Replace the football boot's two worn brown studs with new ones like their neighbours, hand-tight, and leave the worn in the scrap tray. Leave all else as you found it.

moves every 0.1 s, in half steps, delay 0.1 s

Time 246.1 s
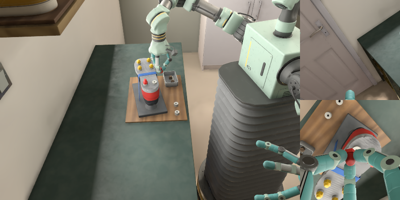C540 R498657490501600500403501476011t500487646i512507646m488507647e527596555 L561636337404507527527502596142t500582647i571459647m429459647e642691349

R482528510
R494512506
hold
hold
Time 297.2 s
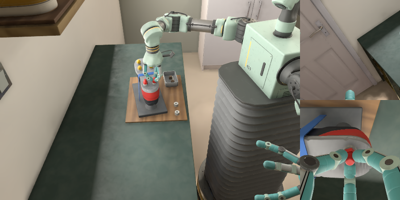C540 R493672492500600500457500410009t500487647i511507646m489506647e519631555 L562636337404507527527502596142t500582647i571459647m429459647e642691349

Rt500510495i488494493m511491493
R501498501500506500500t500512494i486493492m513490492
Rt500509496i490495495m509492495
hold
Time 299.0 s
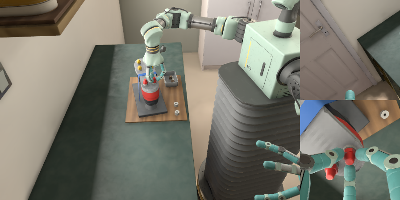C540 R493672492500600500551500414020t500482647i515509646m484509647e520624556 L561636337404507527527502596142t500582647i571459647m429459647e642691349

R501498501500358500500
R501496501500356500500
R503496503500356500500
R503496503500356500500
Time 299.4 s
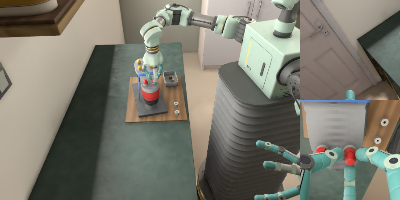C540 R492672492500600500597500476020t500482647i515509646m484509647e521620556 L561636337404507527527502596142t500582647i571459647m429459647e642691349

R503498503500358500500
R503498503500358500500
R501498501500358500500
R501498501500358500500
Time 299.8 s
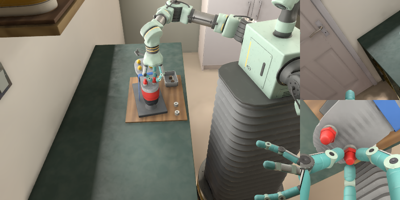C540 R493672492500600500585500553020t500482647i515509646m484509647e521615556 L561636337404507527527502596142t500582647i571459647m429459647e642691349

R500498503499358501500
R501498504500358500500
R501498504500356500500
R503498503500356500500
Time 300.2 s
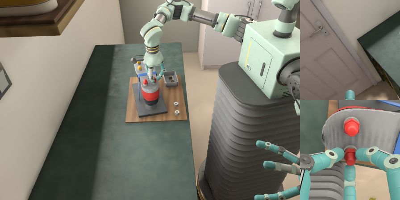C540 R492672492500600500522500598020t500482647i515509646m484509647e522612556 L561636337404507527527502596142t500582647i571459647m429459647e642691349

R503498503500356500500
R503496503500358500500
R503498503500358500500
R501498501500358500500
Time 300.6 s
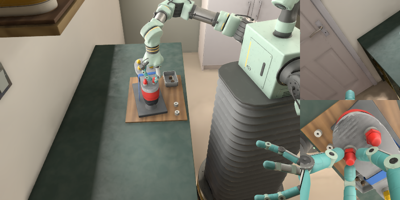C540 R492672492500600500445500584020t500482647i515509646m484509647e523608556 L561636337404507527527502596142t500582647i571459647m429459647e642691349

R501498501500358500500
R501498501500356500500
R501498504500364500500
R503496503500400500500
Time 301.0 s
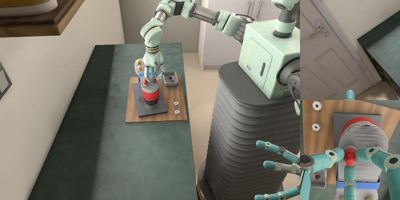C540 R492672492500600500402500520020t500482647i515509646m484509647e523606555 L561636337404507527527502596142t500582647i571459647m429459647e642691349

R503498503
hold
hold
hold
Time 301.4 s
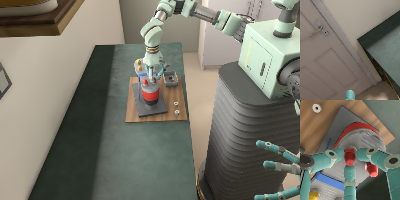C540 R493672492500600500403500477020t500482647i515509646m484509647e524605555 L561636337404507527527502596142t500582647i571459647m429459647e642691349

hold
Rt500505500i497498500m504498500
hold
R501498504500502500500t500505500i496498500m504498500
R501498504500508500500t500501500i496498500m505497500
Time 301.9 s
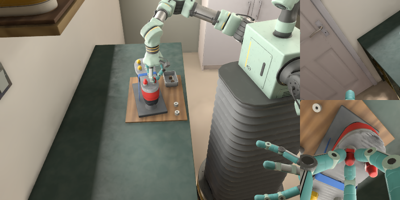C540 R493672492500600500403500477014t500485647i513508646m486508647e524605555 L561636337404507527527502596142t500582647i571459647m429459647e642691349

R500498503500532500500i496498501m501500500
R501498501500562500500t500504498i497498498m504498498
R503498503500598500500t500509496i492495495m509495495
R503498503500622500500t500510496i490495494m510493494
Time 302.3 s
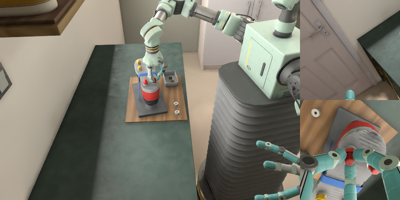C540 R492672492500600500400500497012t500486647i512506647m488508647e524605555 L561636337404507527527502596142t500582647i571459647m429459647e642691349

R503498503499638501500e494524506
R503498503499646501500i490496494m510492494
R501498504499648501500t500509495i488495493m511491492
R501498504499648499500t500510495i487494492m512490492
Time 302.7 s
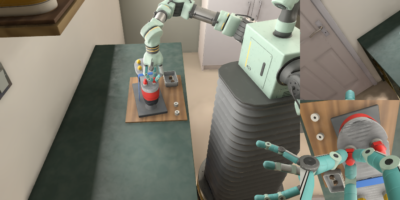C540 R492672492500600500425500566010t500487647i511506646m489508647e523608556 L561636337404507527527502596142t500582647i571459647m429459647e642691349

R503498503499648499500t500511494i486494492m513490491
R503498503500648500500
R503498503500650500500m512490492
R503498503500650500500
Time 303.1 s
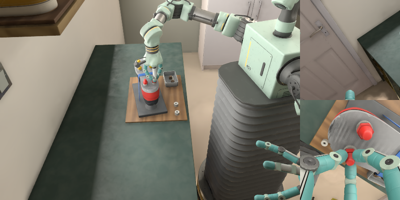C540 R492672492500600500497500600010t500488646i511506646m489508646e522611556 L561636337404507527527502596142t500582647i571459647m429459647e642691349

R503498503500648500500
R503498503500648500500
R503498503500648500500
R503498503500648500500
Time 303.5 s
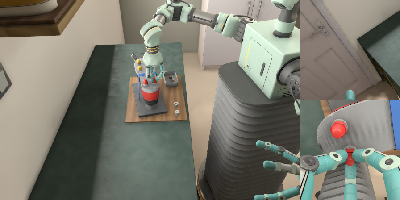C540 R492672492500600500572500570010t500487646i511506646m489507646e522614556 L561636337404507527527502596142t500582647i571459647m429459647e642691349

R504498501500648500500
R503498500500648500500
R503498500500648500500m512489492
R503498500500648500500
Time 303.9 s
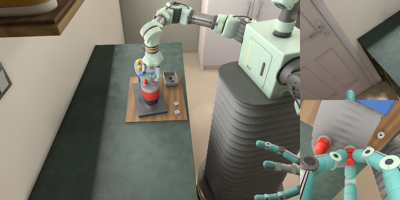C540 R492672492500600500600500494010t500487646i511506646m489507646e521618557 L561636337404507527527502596142t500582647i571459647m429459647e642691349

R501498501500648500500
R501498501500650500500
R501498501500650500500e494536494
R501498501500648500500
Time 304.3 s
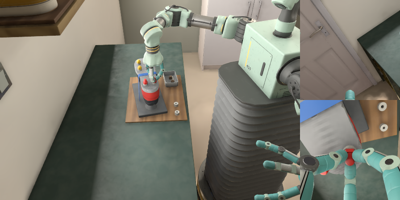C540 R493672492500600500563500423010t500487646i511506646m489507646e520622556 L561636337404507527527502596142t500582647i571459647m429459647e642691349

R501498501500648500500
R501498501500648500500
R501498501500648500500
R501498501500642500500i486495492m511489492
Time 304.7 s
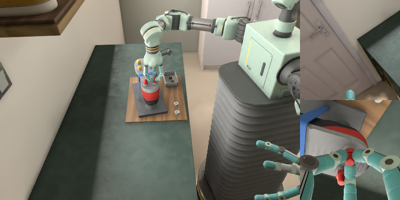C540 R493672492500600500486500401010t500487646i511506646m489507646e520628555 L561636337404507527527502596142t500582647i571459647m429459647e642691349

R501498501500602500500
R501498501500558500500
hold
hold
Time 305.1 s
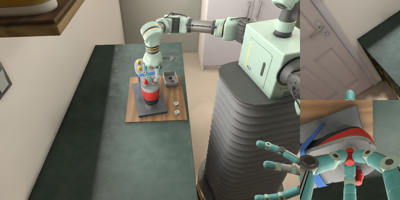C540 R493672492500600500437500422010t500487646i510506646m488506646e519632554 L561636337404507527527502596142t500582647i571459647m429459647e642691349

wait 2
Rt500505497i493497496m506494496
R500498503499498501500t500501500i499500500m501500500
R500498503499490501500t500499500i501501500m499501500
R501498504499476501500t500498500i502502500m498501500
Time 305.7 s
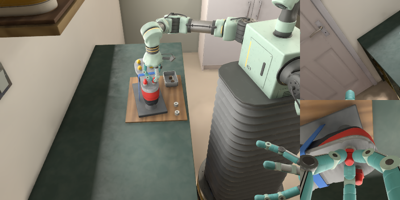C540 R493672492500600500436500423012t500486647i511507646m487507647e519632554 L561636337404507527527502596142t500582647i571459647m429459647e642691349

R501498504500440500500t500497500i503502500m497501500
R501498504500402500500m498501500
R503498503500374500500
R503496503500362500500
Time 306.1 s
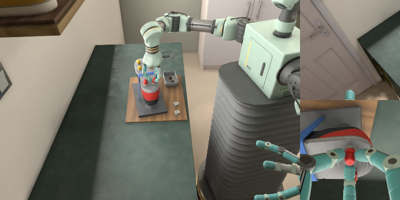C540 R492672492500600500467500406018t500483647i514509646m485508647e519630555 L561636337404507527527502596142t500582647i571459647m429459647e642691349

R503498503500360500500t500499500i501500500m500501500
R503498503500358500500
R501498501500358500500e501478499
R501498501500358500500i501500501
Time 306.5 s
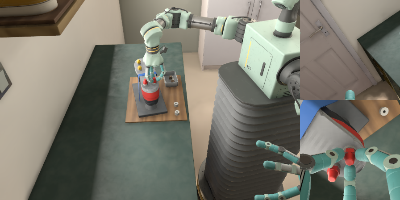C540 R493672492500600500543500410019t500482647i515509646m485509647e520625556 L561636337404507527527502596142t500582647i571459647m429459647e642691349

R501498501500358500500
R503498503500356500500
R503496503499356501500
R501496504500358500500
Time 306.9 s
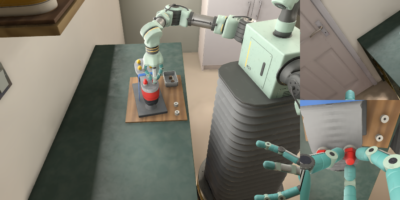C540 R493672492500600500595500468020t500482647i516509647m485509647e520621556 L561636337404507527527502596142t500582647i571459647m429459647e642691349

R501496504500358500500
R501498504500358500500
R501498501500356500500
R501498501500356500500
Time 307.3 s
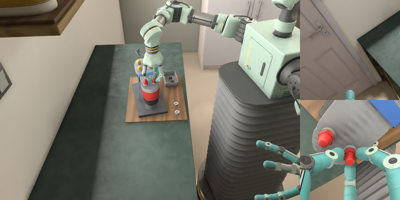C540 R492672492500600500589500545020t500482647i516509647m485509647e521616556 L561636337404507527527502596142t500582647i571459647m429459647e642691349

R501498501500358500500
R503498503500358500500
R503498503500358500500
R503498503500356500500
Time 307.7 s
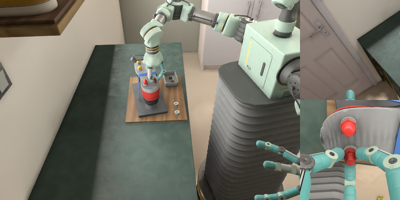C540 R492672492500600500531500595020t500482647i516509647m485509647e522612556 L561636337404507527527502596142t500582647i571459647m429459647e642691349

R503496503499356499500
R501498504499358499500
R500496503499358499500
R500498503499358501500
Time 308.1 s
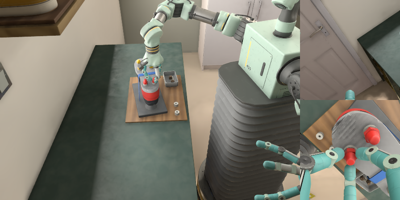C540 R493672492500600500453500588020t500482647i516509647m485509647e523609556 L561636337404507527527502596142t500582647i571459647m429459647e642691349

R501498501499356501500
R503498503499356501500
R503498503500356500500
R503498503500364500500
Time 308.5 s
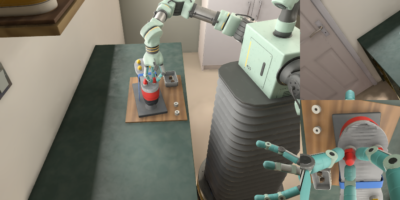C540 R492672492500600500404500528020t500482647i516509647m485509647e523607556 L561636337404507527527502596142t500582647i571459647m429459647e642691349

R501498501500402500500
R503498503500444500500
hold
hold
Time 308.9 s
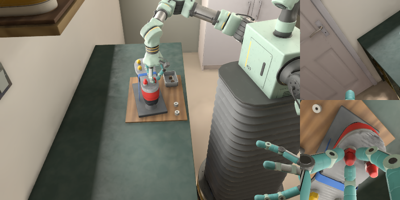C540 R492672492500600500403500476020t500482647i516509647m485509647e524605555 L561636337404507527527502596142t500582647i571459647m429459647e642691349

hold
hold
R501498501500502500500t500506500i495497500m505497500
hold
R501498501500504500500t500506500i494497500
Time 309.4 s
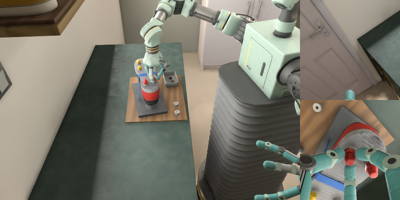C540 R493672492500600500403500475016t500485647i514508647m486508647e524605555 L561636337404507527527502596142t500582647i571459647m429459647e642691349

R503498503500508500500t500502499i497499499m503499499
R501498504500532500500t500506496i492496495m508495495
R500500503500562500500t500506496i492495495m509495495
R500500503500598500500t500508497i490495495m510494495
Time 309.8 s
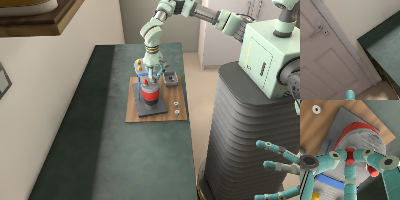C540 R493672492500600500401500484011t500487647i512506647m488507647e524605555 L561636337404507527527502596142t500582647i571459647m429459647e642691349

R503500503500624500500t500509497i490495495m510493495
R503500503500638500500t500510496i489495494m511493494
R503500503500646500500t500510495i487494493m512492493
R501500501500648500500t500511494i486494492m512490492
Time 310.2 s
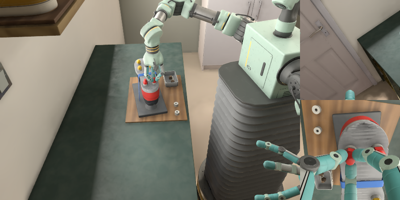C540 R493672492500600500413500549010t500487647i512505647m489508647e523606555 L562636337404507527527502596142t500582647i571459647m429459647e642691349

R500500503500650500500t500510495i486496493
R500498503500650500500t500511495i483496492m511486492e494526503
R501498504500650500500t500509496i484499494m508485493
R503498503500650500500t500511495i483500493m509483492
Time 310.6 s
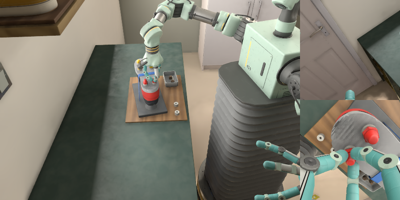C540 R492672492500600500477500597010t500488646i512502646m492512646e523609556 L561636337404507527527502596142t500582647i571459647m429459647e642691349

R504500504500648500500t500511494i482502492m508480491
R506500503500648500500i482504492m508478491
R506500503500650500500i484499492m510484491
R507498501500650500500
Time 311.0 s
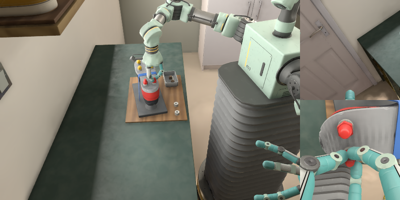C540 R492672492500600500555500583010t500489646i511497645m495515646e522613556 L561636337404507527527502596142t500582647i571459647m429459647e642691349

R508498500500650500500
R508496500500650500500
R508496500499650499500i487504495m503482495
R508496500499650499500m500484497
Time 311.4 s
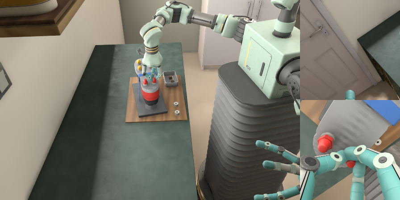C540 R492673492499600500599500515008t500489646i510493643m504514641e521617556 L561636337404507527527502596142t500582647i571459647m429459647e642691349

R507496499499648499500
R506496497500648500500
R504496496500648500500
R503496494500648500500t500510495e493534490
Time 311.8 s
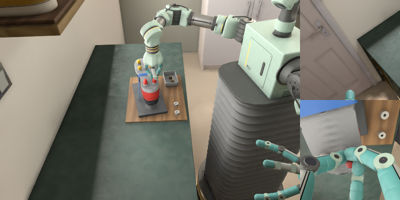C540 R492673493500600500578500437007t500489645i509494643m507510639e521621557 L561636338404507527527502596142t500582647i571459647m429459647e642691349

R500496494499650501500
R499498496499650501500
R499500496499650501500m495491501
R497502497500648500500
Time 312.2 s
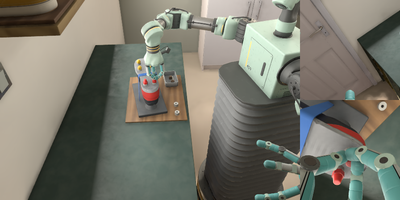C540 R493672493500600500506500400005t500489645i509495643m508508638e520626556 L562636337404507527527502596142t500582647i571459647m429459647e642691349

R496502499500640500500
R496502499500602500500t500498501i496508504m487495509
R494502500499558501500
Ri495508503m488495508
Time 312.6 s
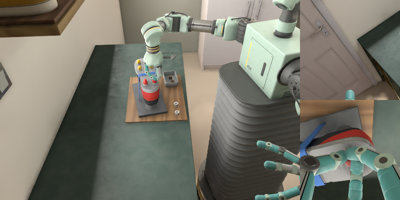C540 R493672492500600500440500420007t500488646i510495645m508507640e519631555 L562636337404507527527502596142t500582647i571459647m429459647e642691349

Rt500503499i494507499m488496505
R497506509500502500500t500508497i488503495m495492500
R499504507t500512494i484499491m502488495
Rt500512494i483498491m503487495
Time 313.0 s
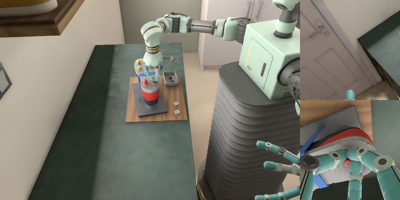C540 R493672491500600500435500424005t500487647i510498646m504509643e519631554 L562636337404507527527502596142t500582647i571459647m429459647e642691349

R496500507t500506498i491499496m502495498
R496498507t500499500i501500500m500500501
R496492507t500497500i502501500m498500500
R497488506t500496500i502502500m496500500
R499484504t500496500i502503500m494501501
